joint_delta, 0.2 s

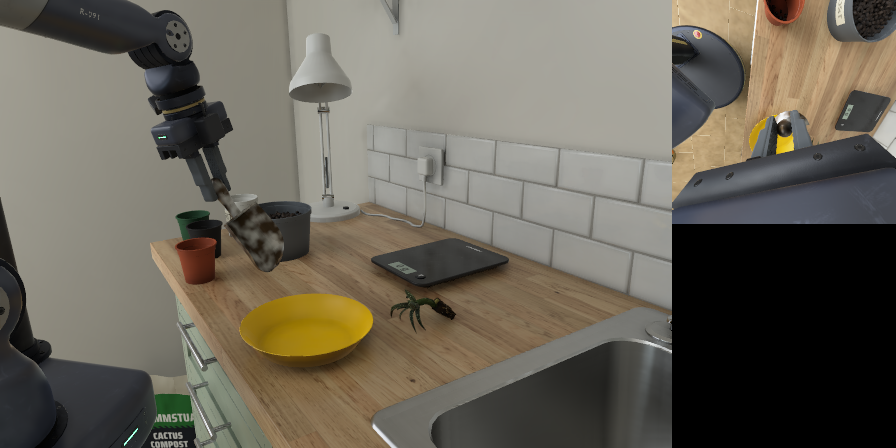R joints -74 4 100 -6 62 -89, 181 348 209, 15 21 -97, 24 94 24, 21. Torso joints 525. Camera 588 -352 377, -28 92 -28, 96 28 -5

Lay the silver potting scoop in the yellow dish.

R476487570360454493479
